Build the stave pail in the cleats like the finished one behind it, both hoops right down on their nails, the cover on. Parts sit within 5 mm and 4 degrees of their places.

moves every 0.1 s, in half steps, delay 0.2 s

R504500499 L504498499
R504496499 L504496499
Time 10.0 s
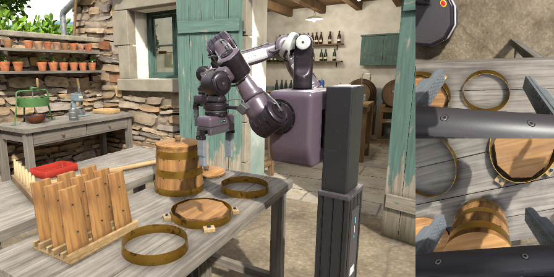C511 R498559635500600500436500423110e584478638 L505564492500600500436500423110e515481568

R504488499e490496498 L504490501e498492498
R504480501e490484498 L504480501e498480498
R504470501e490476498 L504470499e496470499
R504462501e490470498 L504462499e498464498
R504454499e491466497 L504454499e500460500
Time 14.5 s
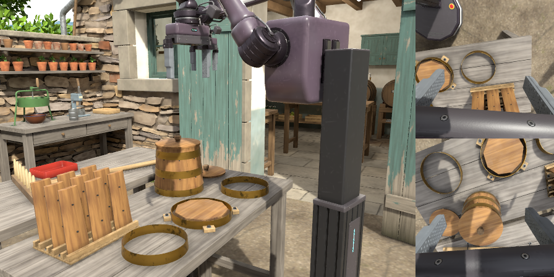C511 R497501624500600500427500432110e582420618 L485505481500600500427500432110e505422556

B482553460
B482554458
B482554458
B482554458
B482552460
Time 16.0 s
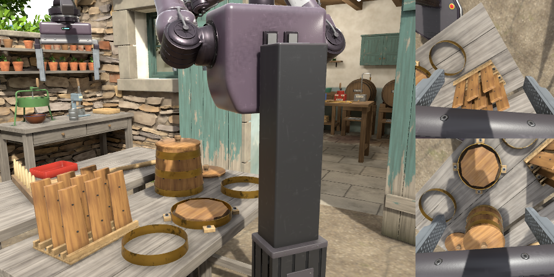C511 R483501593500600500406500467110e559420552 L416505466500600500406500467110e465422528

hold
hold
hold
hold
hold
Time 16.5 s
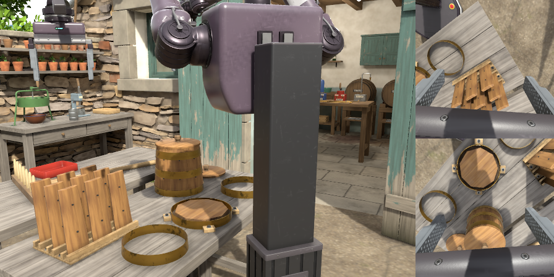C511 R483501592500600500405500468110e557420549 L413505467500600500405500468110e462422527

hold
hold
hold
hold
hold
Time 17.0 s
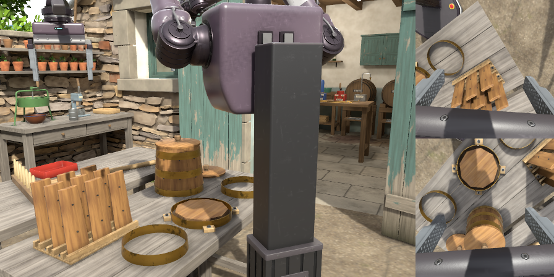C511 R482501591500600500405500468110e557420549 L413505466500600500405500468110e461422526

hold
hold
L501498494498500498500
L501496492496500499500
L501494494494502499500
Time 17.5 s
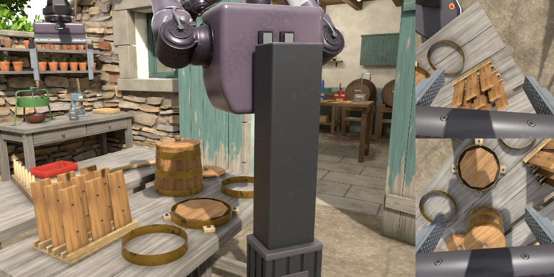C511 R482501592500600500405500469110e557420549 L413505466500600500405500469110e461422526

L501492494491502497500
L503492491490502498500
L502490490490502498500
L500488488487500496500
L498488488485502494500
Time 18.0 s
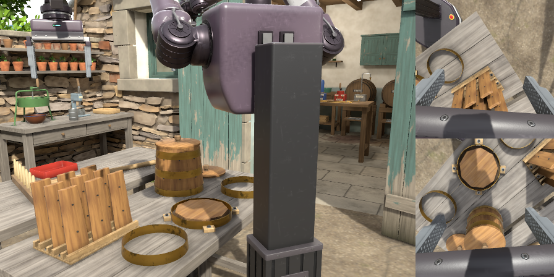C511 R482501592500600500405500469110e557420549 L412504465503600492405500470110e461424529

L496486488483502494500
L496484488481502495500
L498482488479502493500
L496480486479502493500
L494478489477504493500
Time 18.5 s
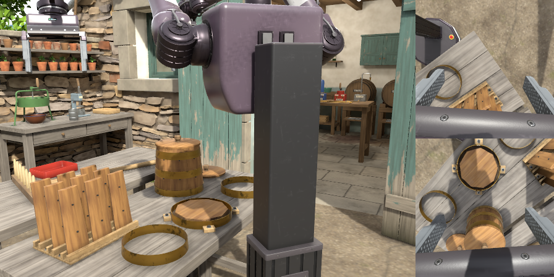C511 R482501592500600500405500469110e557420549 L411500461509596473404501471110e460431537

L494478489474504492500
L493476491474502492500
L489474494472502492500e493546531
L489472496470504490500e493552535
L488472500468504491500e497552533
